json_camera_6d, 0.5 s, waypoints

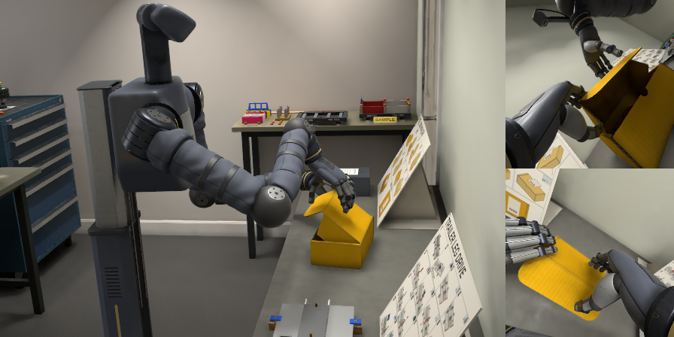R 209 92 1731, -6 92 40, 96 16 -22, 82, tips 15 -1 125, 21 95 125, 4 96 126, -13 96 122, -27 95 107. L 261 94 1851, 63 63 -45, -8 63 77, 53, tips 15 -13 124, 21 -80 125, 4 -81 125, -13 -81 122, -28 -83 109. Base. Camera 736, -6 -96 -28
{"right": {"position": [0.209, 0.092, 1.731], "rotation": [0.268, -0.367, 0.891, 0.961, 0.163, -0.223], "gripper": 0.082, "thumb": [0.015, -0.001, 0.125], "index": [0.021, 0.095, 0.125], "middle": [0.004, 0.096, 0.126], "ring": [-0.013, 0.096, 0.122], "little": [-0.027, 0.095, 0.107]}, "left": {"position": [0.261, 0.094, 1.851], "rotation": [-0.776, 0.444, -0.448, -0.082, 0.633, 0.770], "gripper": 0.053, "thumb": [0.015, -0.013, 0.124], "index": [0.021, -0.080, 0.125], "middle": [0.004, -0.081, 0.125], "ring": [-0.013, -0.081, 0.122], "little": [-0.028, -0.083, 0.109]}, "base": [0.000, 0.000, 0.000]}

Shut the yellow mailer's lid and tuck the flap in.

{"right": {"position": [0.209, 0.108, 1.736], "rotation": [0.259, -0.363, 0.895, 0.965, 0.145, -0.220], "gripper": 0.070, "thumb": [0.015, 0.008, 0.125], "index": [0.021, 0.089, 0.126], "middle": [0.004, 0.093, 0.126], "ring": [-0.013, 0.089, 0.122], "little": [-0.028, 0.090, 0.109]}, "left": {"position": [0.260, 0.094, 1.852], "rotation": [-0.776, 0.445, -0.448, -0.082, 0.633, 0.770], "gripper": 0.057, "thumb": [0.015, -0.008, 0.124], "index": [0.021, -0.083, 0.126], "middle": [0.004, -0.086, 0.125], "ring": [-0.013, -0.086, 0.122], "little": [-0.028, -0.088, 0.109]}, "base": [0.000, 0.000, 0.000]}
